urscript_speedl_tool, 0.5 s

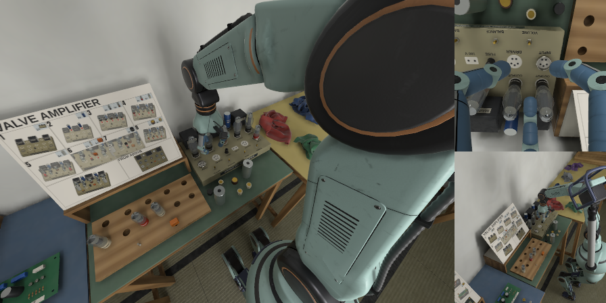R -60 412 379, 1 100 0, -100 1 -8, 51, tips 0 -33 146, 29 16 146, -29 17 146. Base. Camera 629, 0 77 64, 100 0 0

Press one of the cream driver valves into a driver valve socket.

speedl(in_tool([0.127, 0.170, 0.030, 0.00, -0.01, -0.63]), a=5)
rq_move(164)
set_thumb([0.000, 0.000, 0.000])
set_index([0.000, 0.000, 0.000])
set_middle([0.000, 0.000, 0.000])
set_base([0.000, 0.000, 0.000])
